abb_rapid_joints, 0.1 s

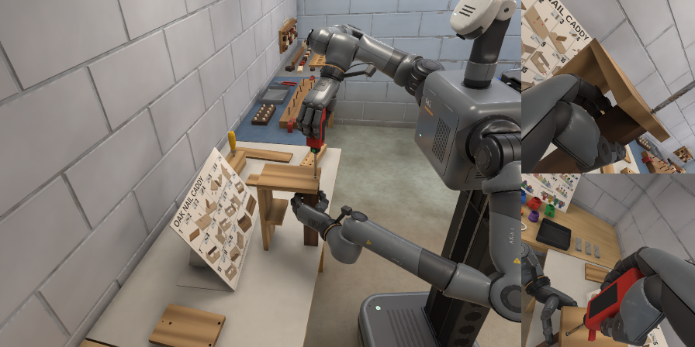R joints 96 65 -62 112 -85 63 -155, 449 33 445, 7 6 -100, 67 74 9, 34, tips 5 23 122, 26 71 124, 6 76 125, -15 76 121. L joints 2 45 -23 121 115 -27 19, 473 29 226, -17 -99 -1, -99 17 0, 41, tips 17 -19 123, 26 -77 125, 6 -77 125, -15 -78 121. Torso joints 759. Base. Camera 560 871 892, 6 -82 -57, -100 -2 -8
T_ROB_R: MoveAbsJ [95.5,65.1,-61.9,111.5,-84.5,63.4,-154.8], vmax, fine, tool0;
T_ROB_R: g_MoveTo 34.0;
T_ROB_R: Set_thumb [5.3,23.2,121.6];
T_ROB_R: Set_index [25.7,71.0,123.8];
T_ROB_R: Set_middle [5.6,76.4,125.3];
T_ROB_R: Set_ring [-15.1,75.6,121.2];
T_ROB_L: MoveAbsJ [1.5,45.4,-22.8,120.8,114.6,-26.5,19.3], vmax, fine, tool0;
T_ROB_L: g_MoveTo 41.0;
T_ROB_L: Set_thumb [17.5,-19.4,123.3];
T_ROB_L: Set_index [26.2,-76.6,124.9];
T_ROB_L: Set_middle [5.6,-77.2,124.6];
T_ROB_L: Set_ring [-15.3,-77.6,121.3];
Set_torso [758.8];
Set_base [0.0,0.0,0.0];

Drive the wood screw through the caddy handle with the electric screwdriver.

T_ROB_R: MoveAbsJ [94.5,65.0,-63.1,112.2,-85.9,62.7,-153.5], vmax, fine, tool0;
T_ROB_R: g_MoveTo 19.4;
T_ROB_R: Set_thumb [23.1,72.2,98.3];
T_ROB_R: Set_index [24.0,49.8,117.2];
T_ROB_R: Set_middle [5.6,52.9,118.4];
T_ROB_R: Set_ring [-14.1,67.1,119.9];
T_ROB_L: MoveAbsJ [1.7,45.9,-23.4,121.2,114.0,-25.2,20.4], vmax, fine, tool0;
T_ROB_L: g_MoveTo 26.3;
T_ROB_L: Set_thumb [25.8,-70.6,99.2];
T_ROB_L: Set_index [23.2,-43.5,113.9];
T_ROB_L: Set_middle [5.6,-59.5,118.8];
T_ROB_L: Set_ring [-15.3,-68.3,119.2];
